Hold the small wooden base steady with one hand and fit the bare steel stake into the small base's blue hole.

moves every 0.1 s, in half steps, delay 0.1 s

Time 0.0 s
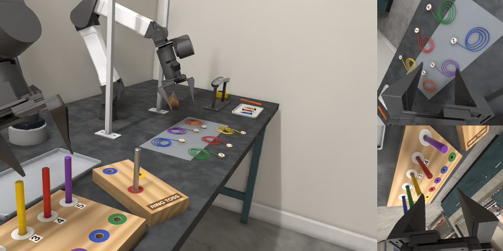C519 R450558367555581479578459547075 L502573511535590474406531483075

hold
R506500506499496502500 L502500489500506500500
R516498515495490504500 L506500473503516499500
R530496527490480508500 L511496445504532498500
R544496540487468513500 L517492421504546493500
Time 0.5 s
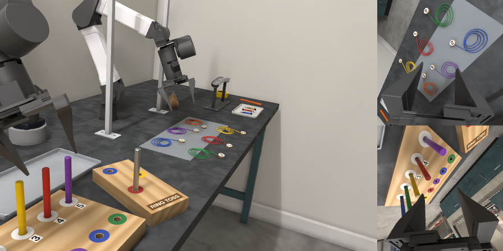C519 R452558369554581480577462551075 L502573508532590472405531490075

R552500552483458515500 L522492402504558490500
R553506562481452519500 L521496390504564490500
R549514572481448519500 L518500386503566488500
R541520576481446519500 L514502385501568487500
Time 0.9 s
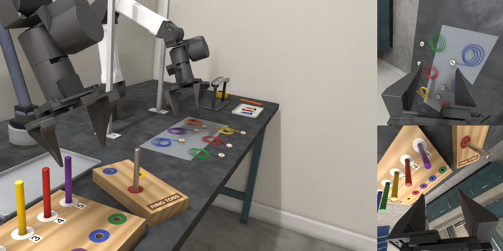C519 R463559380551585485562476575075 L506572489524590463411536528075

R532528580482444517500 L513502387498568485500
R524534582482446517471 L512504384496568483460
R515540576484450514500 L509508385494566480460
R506540568485456512500 L508512387492566479460
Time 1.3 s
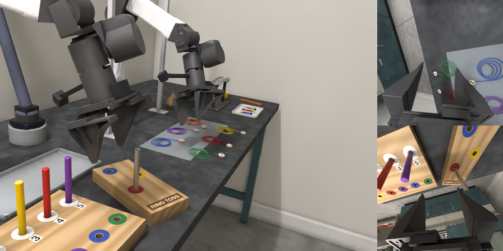C519 R469565396546589492532492594064 L508572467514587453437544564062

R502532553490466508500 L504514389491566477480
R501526536492476505500 L503516388489566476500
R500518522495484504500 L500518388488564474500
L500520388487562473500
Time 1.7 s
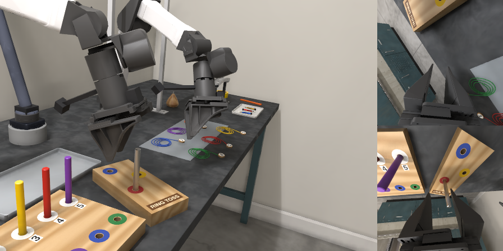C519 R470570405543590496511499599046 L509575445504583444479556580031

R501506503 L499520390483560470500
L497522389482560469500
L495524392482558469500
L495524397482554469500
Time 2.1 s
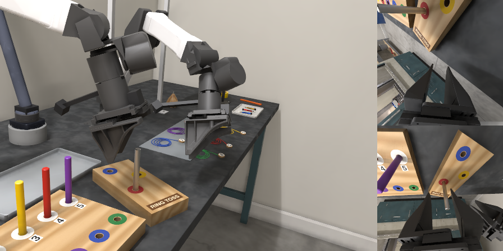C519 R470571406542591496509500600046 L509578424495576435523564573031

L492522416483544475500
L492516438486532481500
L493506462491518487500
L498500480
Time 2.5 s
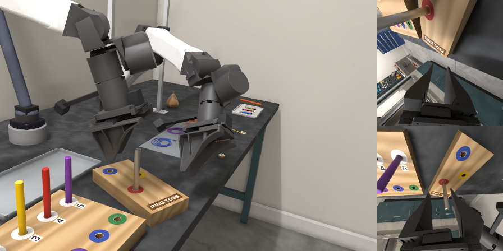C519 R470571406542590496509500600046 L508582409488571430551565557031

hold
hold
R508504503498498499500 L497524498500500504500
R517508504498496496500 L491544499502500508500
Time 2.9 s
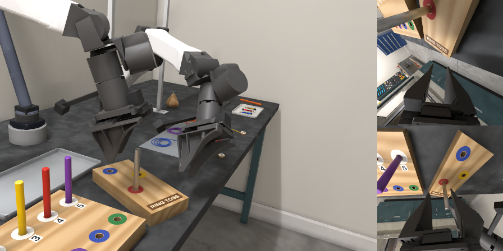C519 R470571406542590496509500600046 L508580407490569428554565554031

R527514506500494493500 L481558497503498514500
R535516505501494491500 L485554498500496512500
R535520505500494493500 L488550497499496509500
R530524505 L488544500502498508500
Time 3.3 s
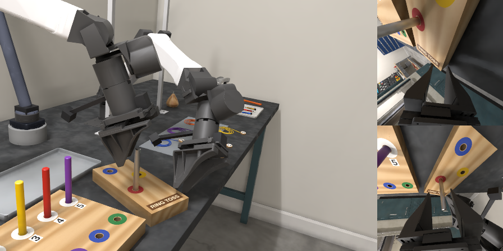C519 R476573407547588498506499600046 L506590407486568428548568556031

R527522503498496499500 L492536502504500505500
R525518502498498499480 L493540507510500504489
R523514501 L489554514516500505500
R520510498 L485574524522498507500
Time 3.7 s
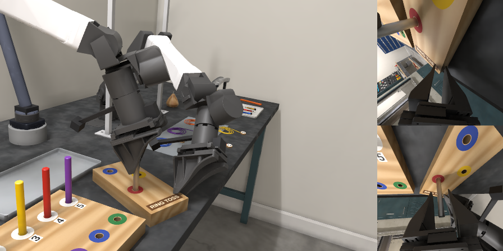C519 R480577407548588497505500600026 L505592406485568428547569555021

R514506500 L481586530525498509500
R507504500500500500474 L477596535527498510500
L477598535
L476598537529500511500
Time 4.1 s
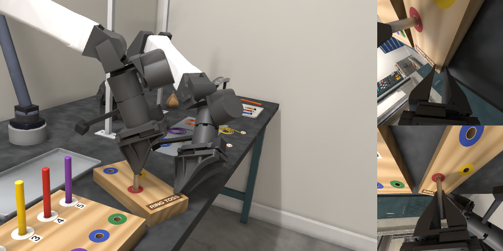C519 R482578406548588497505501600011 L505592407486568428547569555021

hold
L475598536
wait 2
R503486502
R503470502503498499500
R504454500
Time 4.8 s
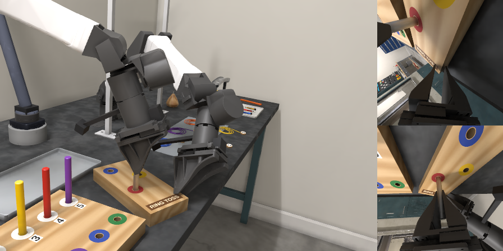C519 R482578407548588497505501600011 L505592407485568428547569555021

R500446504501500498500
R488442516500500496500
R471448527
R453464548503500495500
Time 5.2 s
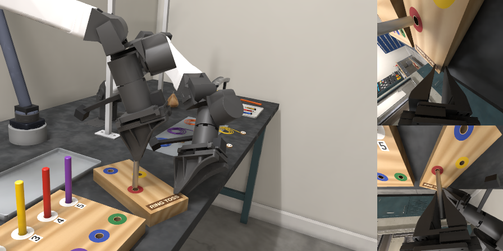C519 R481569407548588497505501600011 L505592407485568428547569555021

R440482564
R435494565
R443498556
R465508537
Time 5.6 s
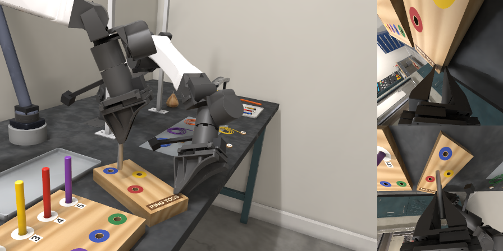C519 R470566419548588499504499600011 L505592407485568428547569555021

R485514519
R497510508502500497500
hold
hold
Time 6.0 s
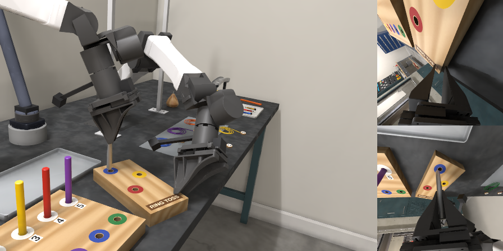C519 R464570423547588498505499600011 L505592407485568428547569555021

R505490503
R507490504
R509492508
R512496515
R513498513
R511500509
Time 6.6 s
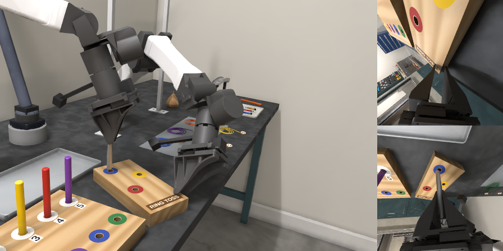C519 R464570425547588499505499600011 L505592407485568428547569555021

R507502504
R505504503
R503510502
R503510502
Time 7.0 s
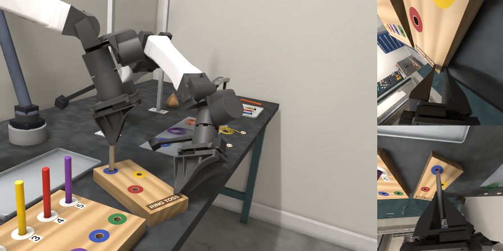C519 R464571426548588499504499600011 L505592407485568428547569555021

R503506502
hold
hold
hold
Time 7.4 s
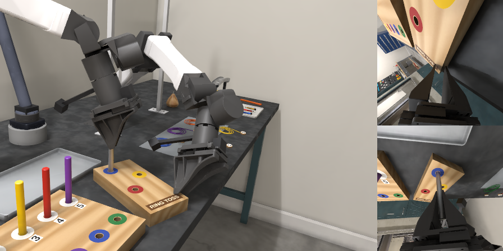C519 R464573426548588499504499600011 L505592407485568428547569555021

R505506503
R505514503
R506518502
R503520502
R490526501498500503500
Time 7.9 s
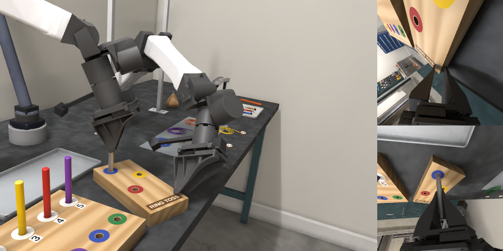C519 R464576425548588499505499600011 L505592407485568428547569555021

R480532494497500512500
R478526493496500514500
R477526495
R478526493
hold
R480524494
R488514497498500506500
R497502501500500500529
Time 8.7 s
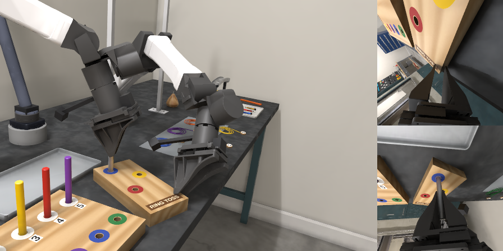C519 R464578426547588499505499600011 L505592407485568428547569555021

R499500502
hold
hold
R500498504 L477596535530498509504
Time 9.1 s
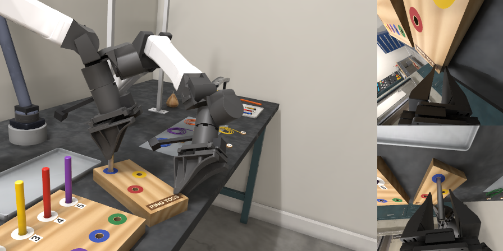C519 R464579425547588498505499600040 L505592407485568428547569555021

R492488505 L480578528523498508500
R483476504 L484556521516500508500
R472458503 L489534517511500505500
R463446505 L494512513505502503500
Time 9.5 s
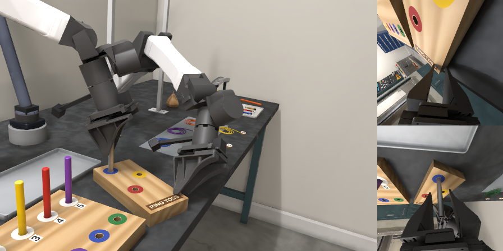C519 R461576426547588498505499600040 L506592406486567427546570555025

R454438506 L503498518
R449436505501500498520 L513482527506500502535
R446436503 L534456536
R448440503 L547436542
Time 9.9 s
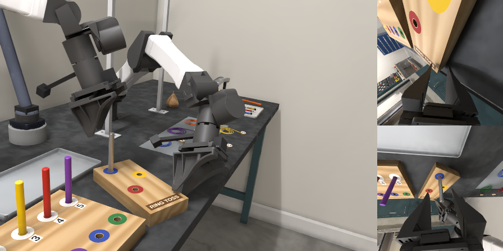C519 R452564427547588499505499600060 L507590410484569429546569556047

R458454502 L544430535497500498500
R471468501 L530442524
R484482499 L514466511
hold
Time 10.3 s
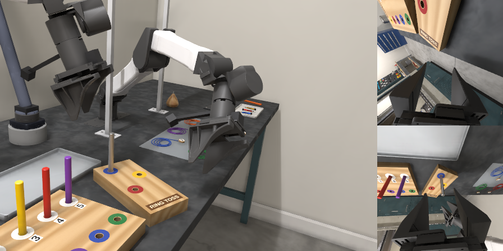C519 R445557428547588499505499600060 L514580416484569429546569556060

hold
hold
hold
hold
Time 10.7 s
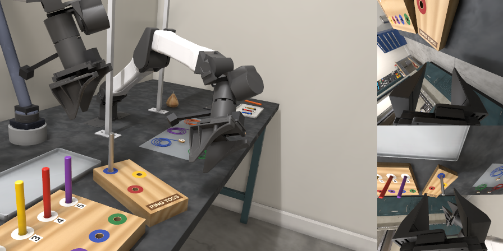C519 R444557427547588499505499600060 L514580416484569429545569556060

hold
hold
hold
hold
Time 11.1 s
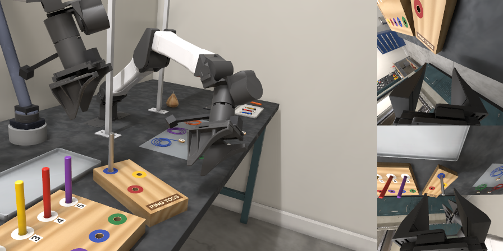C519 R444557427547588499505499600060 L514580417484569429545569557060

hold
hold
hold
hold
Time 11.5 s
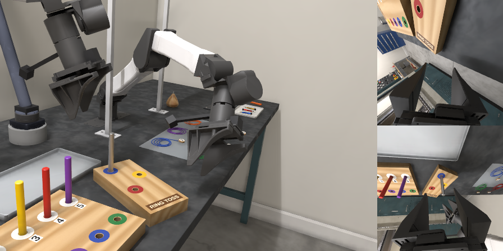C519 R444557427547588499505499600060 L514580417484569429545569557060

hold
hold
hold
hold
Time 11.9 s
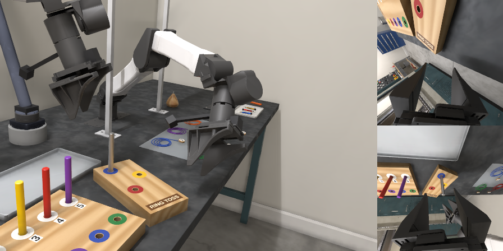C519 R444557427547588499505499600060 L514580417484569429545569557060

done
